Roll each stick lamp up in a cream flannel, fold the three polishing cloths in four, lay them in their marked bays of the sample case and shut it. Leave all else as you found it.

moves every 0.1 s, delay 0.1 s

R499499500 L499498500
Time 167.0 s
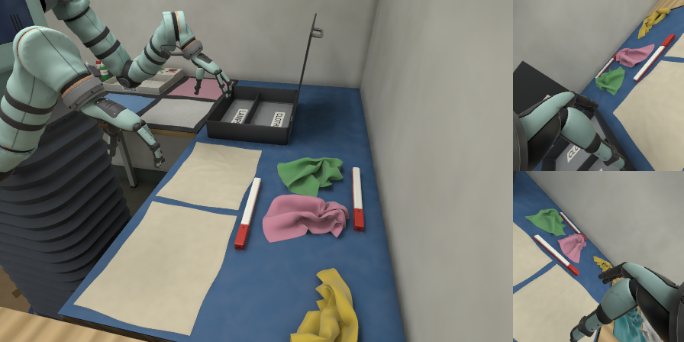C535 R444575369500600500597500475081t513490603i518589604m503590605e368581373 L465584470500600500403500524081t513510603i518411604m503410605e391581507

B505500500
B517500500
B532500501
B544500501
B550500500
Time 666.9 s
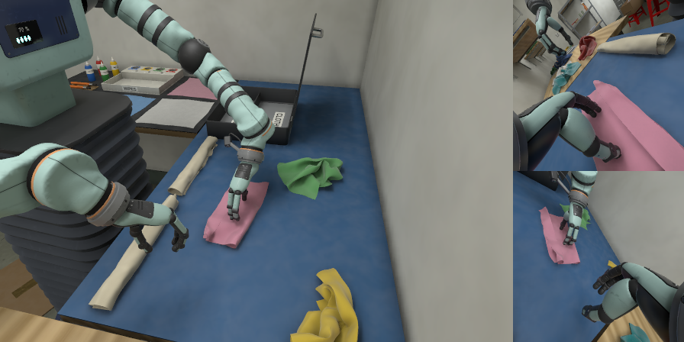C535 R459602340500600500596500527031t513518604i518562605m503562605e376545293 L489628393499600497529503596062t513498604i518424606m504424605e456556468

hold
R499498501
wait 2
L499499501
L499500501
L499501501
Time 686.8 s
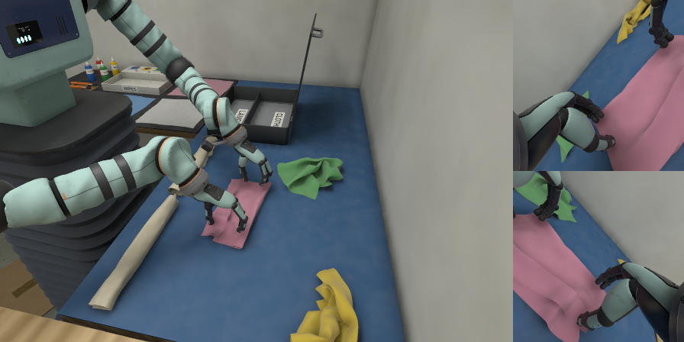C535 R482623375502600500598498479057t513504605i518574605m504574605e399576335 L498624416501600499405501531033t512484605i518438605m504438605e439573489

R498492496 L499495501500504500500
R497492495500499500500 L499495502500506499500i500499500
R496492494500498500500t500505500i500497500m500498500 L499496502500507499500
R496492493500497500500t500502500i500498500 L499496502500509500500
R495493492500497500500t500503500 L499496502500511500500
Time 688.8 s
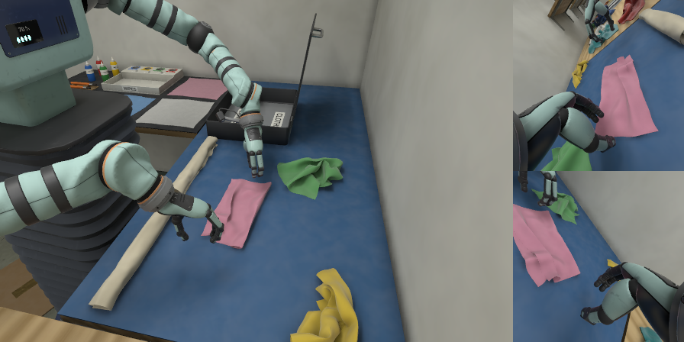C535 R472610353502600500600498506041t513514605i518567605m504568605e386563309 L497619422501600497473503596035t512484605i518437605m504437605e454551503

R493495489500496500500 L498497503499515500500
R494495489500496500500t500501500i500498500m500498500 L498497503499515500500
R494495490500496500500t500504500i500497500m500499500 L498498503500514500500
R494495491500497500500t500502500i500498500m500498500 L499498503500513500500i500499500
R495496492500497500500t500504500i500497500 L499498503500512500500
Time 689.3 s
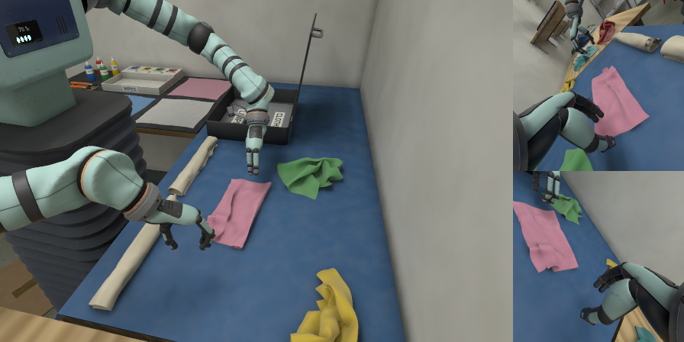C535 R468608346502600500599498514038t513514605i518565606m504565605e382558303 L497619424500600496502504600035t512484605i518437605m504437605e455551501

R496496493500497500500t500507499i500495499m500497500 L499497502500510500500
R496496494500498500500t500501500i500498500m499500500 L499497502500508500500
R496497495500498500500t500498500i500501500m500499500 L499498502500506499500
L499498501500504499500
R499498500 L499498501500501500500
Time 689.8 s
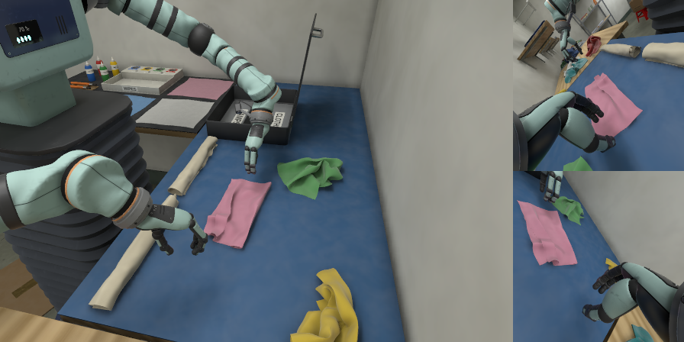C535 R466607342502600500598498519031t513518604i518561605m503564605e380554299 L497618425500600495520505598035t512484605i518436605m504437605e456552498

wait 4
L499499501
hold
hold
hold
L499502499
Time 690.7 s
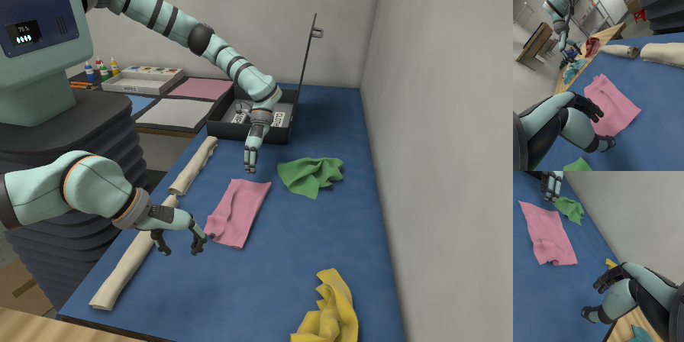C535 R466607342502600500598498519034t513516604i518563605m504563605e380554299 L497618425500600495521505598035t512484605i518436605m504437605e456552498

L499505497500501500500
L498507496500502500500
L498508495
L498509495500501500500
L498510494500502500500
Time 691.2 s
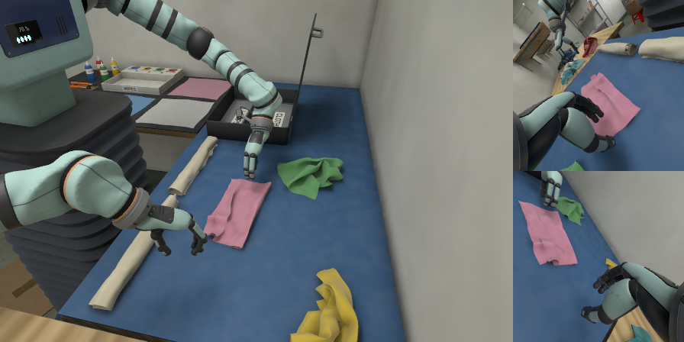C535 R466607342502600500598498519034t513516604i518563605m504563605e380554299 L497623423499600495523505597035t512484605i518436605m504437605e456554495

L498510495501502500500
L498509495
L498507496500501499500
L498505497500501499500
L499502499500501500500
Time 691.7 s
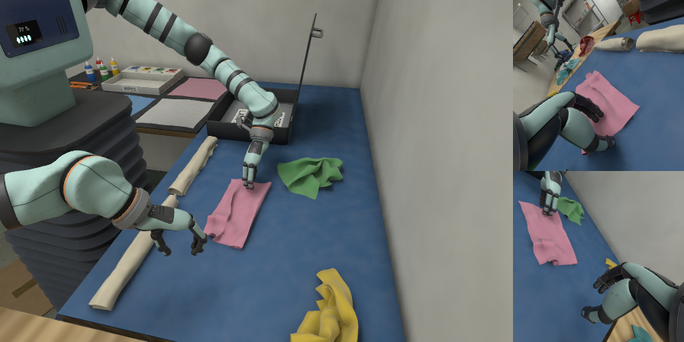C535 R466607342502600500598498519034t513516604i518563605m504563605e380554299 L496628420499600496526504597035t512484605i518436605m504437605e455557489

L499499500
hold
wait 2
L499499501
L499500501
hold
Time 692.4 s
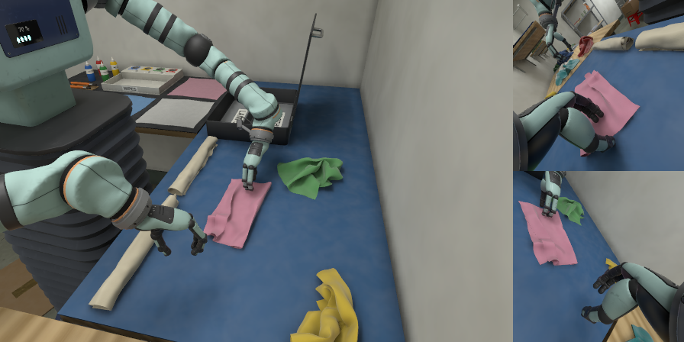C535 R466607342502600500598498519034t513516604i518563605m504563605e380554299 L496629420499600496526504596035t512484605i518436605m504437605e455557487

hold
L499500501
hold
Lt500501500
L499500500t501500500i500501500m500501500
hold
L499500500t500498500i500502500m500502500
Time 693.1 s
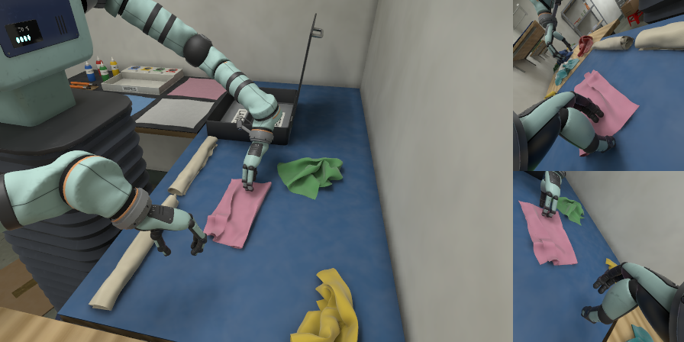C535 R466607342502600500598498519034t513516604i518563605m504563605e380554299 L496629420499600496526504596035t513485605i518437605m504438605e455557487

L499501500t500495500i500503500
L498501499t500490498i500505499m500502499
Lt501485497i500508498m500504499
L498500499t501488498i500505499m500503499
Lt501489498i500505499m500503500
L499499499t500493499i500504500m500503500
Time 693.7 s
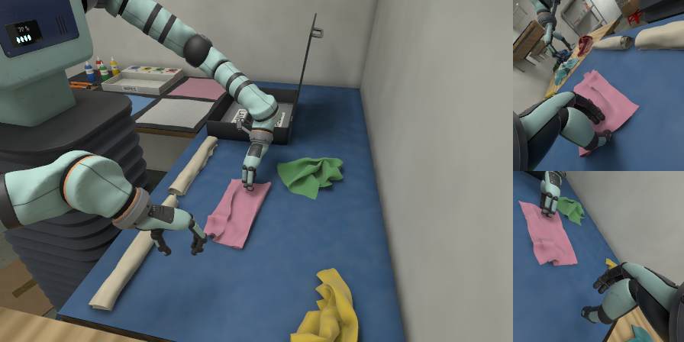C535 R466607342502600500598498519034t513516604i518563605m504563605e380554299 L496630419499600496526504596018t513474603i518445604m504441604e455557486

L499499499t500497500i500502500
L499500500t500500501
Lt500502501
Lt500503501i500499501
hold
L499501501m500501501
Lt499504501i500498501m500500501
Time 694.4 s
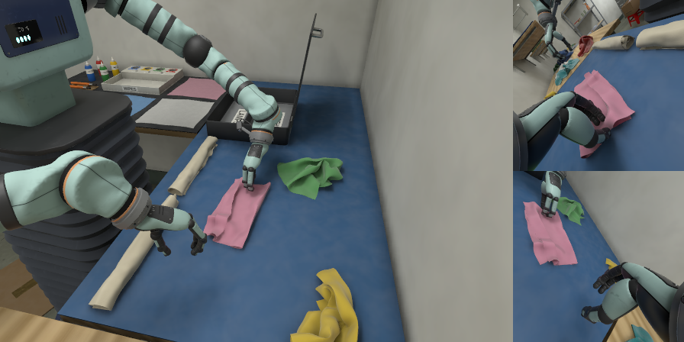C535 R466607342502600500598498519034t513516604i518563605m504563605e380554299 L496629419499600496526504596013t513471603i518447605m504444605e455557486

L499501500t499506501i500496500m500499500
Lt499507501i500495500m500498500
L499501501t499507501
Lt499508502i500496501m500498501
Li500499501m500500501
Lt499508502
L499501502t499505501i500501500m500501500
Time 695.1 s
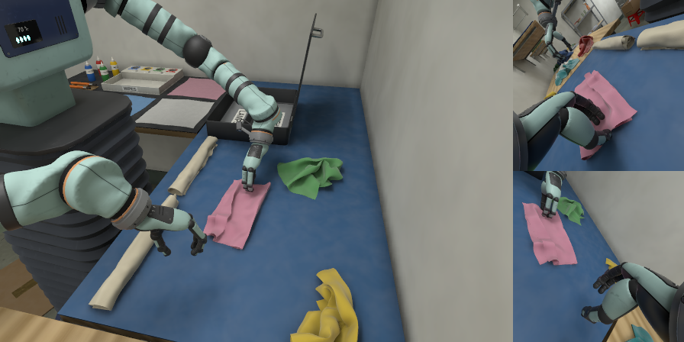C535 R466607342502600500598498519034t513516604i518563605m504563605e380554299 L495629418499600496526504596019t513474604i518442605m504443605e455557486

L499501501t499500500i500502500
Lt500495499i500504499m500502499
Lt500493498i500505498m500503499
Lt500494499i500504499
Lt500496499i500501500m500501500
Lt500498500
hold
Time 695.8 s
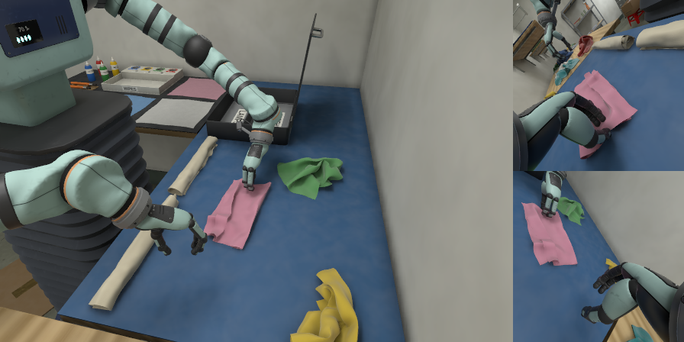C535 R466607342502600500598498519034t513516604i518563605m504563605e380554299 L496629418499600496526504596013t513472603i518447604m504446604e455557486

L498500499t500496499i500501500m500501500
L498500498t500494499i500503500m500502500
Lt501489497i500505499m500503499
L498500499i500505498m500503499
L498500499t501490497i500505498m500503499
L498500499
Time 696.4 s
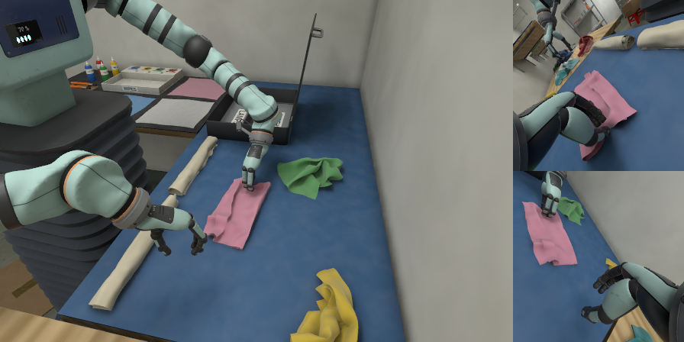C535 R466607342502600500598498519034t513516604i518563605m504563605e380554299 L495629418499600496526504596007t514468603i518450604m504448604e455557485

L498500499
L498500499m500502500
L499500499
L499500499i499504499
Lt500494498m500502500
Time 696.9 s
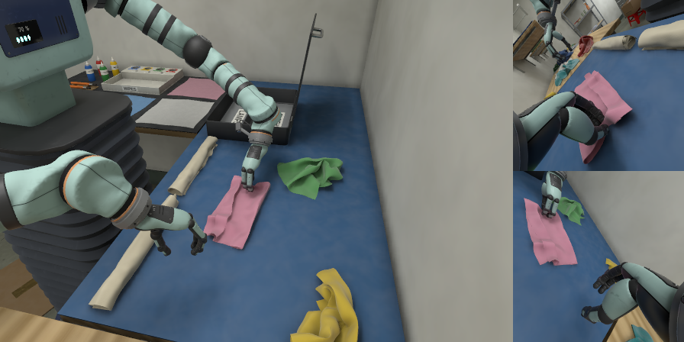C535 R466607342502600500598498519034t513516604i518563605m504563605e380554299 L495629417499600496526504596002t514465602i518451603m504450604e455558485

L499499500
Lt500493498i500504499
L499500501
Lm500502499
Lt500492497i500505499
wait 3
L499493501i500505498
L498488502
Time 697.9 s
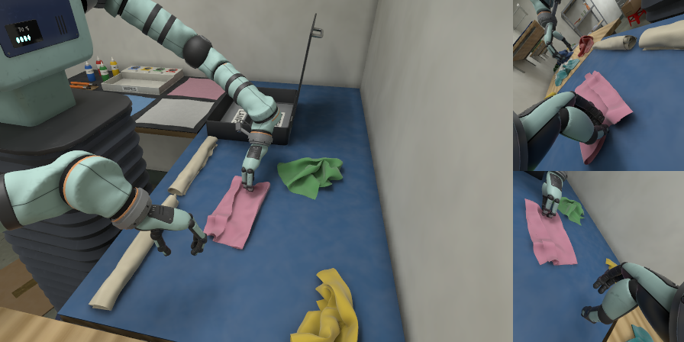C535 R466607342502600500598498519034t513516604i518563605m504563605e380554299 L495629417499600496526504596001t514465603i517452604m504451604e455558485

L498484502m500502500
L498480502
L498477502
L499477503m500502499
L499477504
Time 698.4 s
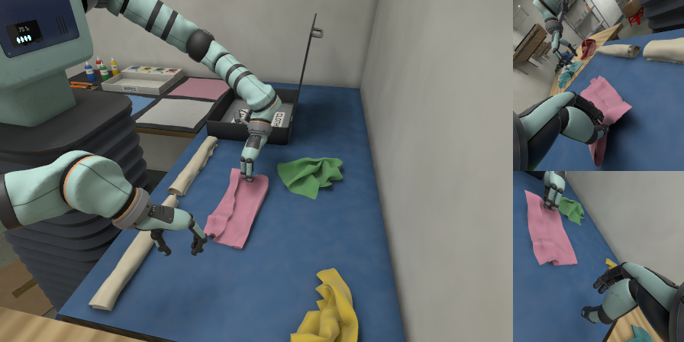C535 R466607342502600500598498519034t513516604i518563605m504563605e380554299 L495620417499600496526504596001t514465603i518452604m504452604e457554491

L498476504500500500500
L498475505
L498475507501500500500
L497475510
L497473513
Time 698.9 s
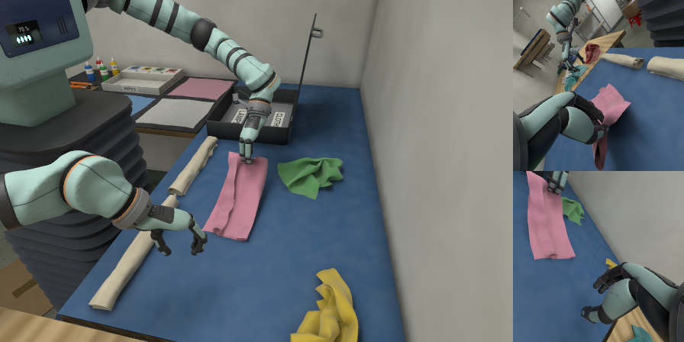C535 R466607342502600500598498519034t513516604i518563605m504563605e380554299 L494608420500600497526503597001t514465603i518452604m504452604e459547498

L497472515501499500500
L497472517
L497473519e501480518
L498474520501500501500e500480517
L498475520
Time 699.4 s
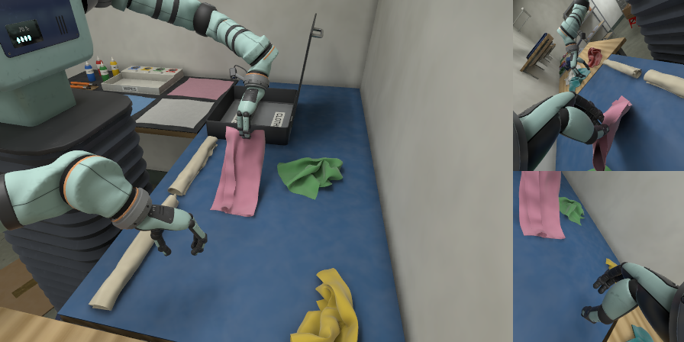C535 R466607342502600500598498519034t513516604i518563605m504563605e380554299 L493593428500600499525501597001t514465603i518452604m504452604e459538509

L497476520501500500500
L498479521
L498482521
L499485521
L499486522
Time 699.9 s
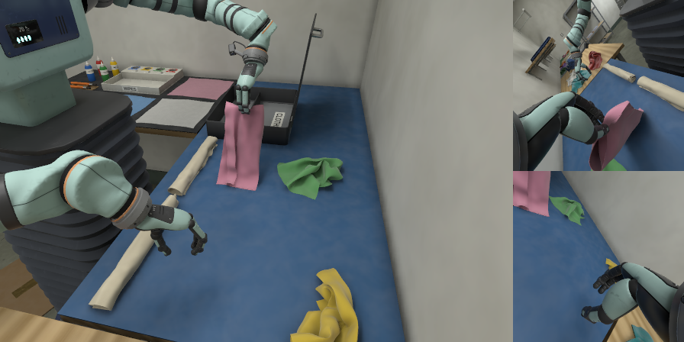C535 R466607342502600500598498519034t513516604i518563605m504563605e380554299 L492581440501600500525500597001t514465603i518452604m504452604e456529519

L500487524
L500488526
L500488528
L501489528
L501490527
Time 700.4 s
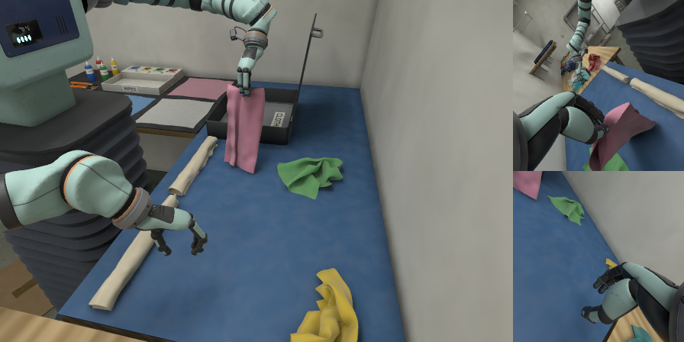C535 R466607342502600500598498519034t513516604i518563605m504563605e380554299 L492575453500600500525500597001t514465603i518452604m504452604e451524527

L501490526
L500491525
L500492522
L500493518
L500494514
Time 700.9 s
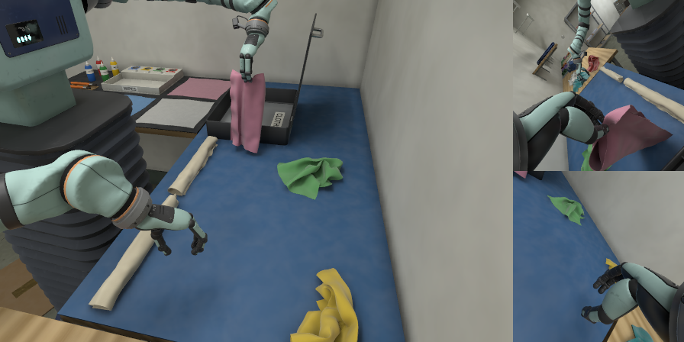C535 R466607342502600500598498519034t513516604i518563605m504563605e380554299 L493570467500600500525500597001t514465603i518452604m504452604e445519534

L500496508
hold
hold
hold
hold
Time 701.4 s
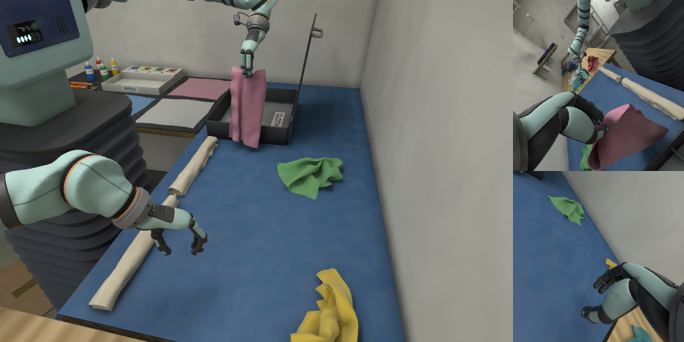C535 R466607342502600500598498519034t513516604i518563605m504563605e380554299 L494569471500600500525500597001t514465603i518452604m504452604e443518535

hold
L498498499
hold
hold
hold
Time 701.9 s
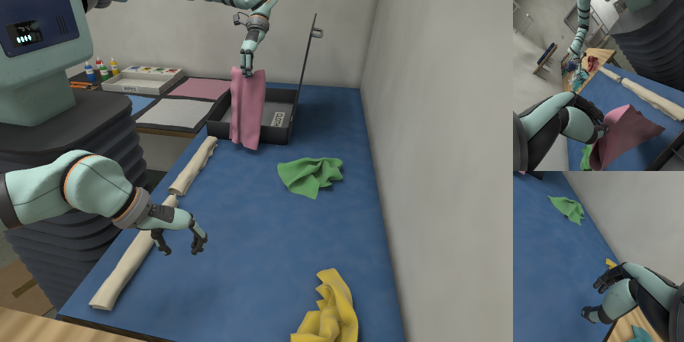C535 R466607342502600500598498519034t513516604i518563605m504563605e380554299 L493569471500600500525500597001t514465603i518452604m504452604e443517535

hold
hold
hold
hold
hold
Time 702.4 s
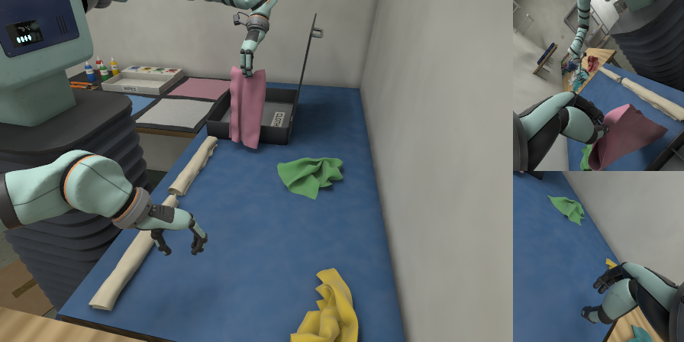C535 R466607342502600500598498519034t513516604i518563605m504563605e380554299 L493569471500600500525500597001t514465603i518452604m504452604e444517535

hold
hold
hold
hold
hold
hold
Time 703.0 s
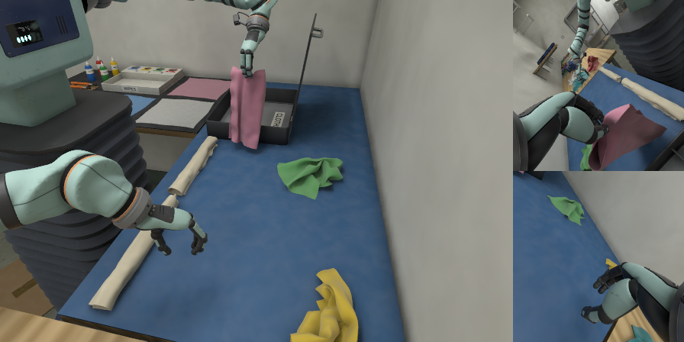C535 R466607342502600500598498519034t513516604i518563605m504563605e380554299 L493569471500600500525500597001t514465603i518452604m504452604e444517535

hold
L499499500
L499502498
L498505496
L498508495500499500500
L497510495
L497511494
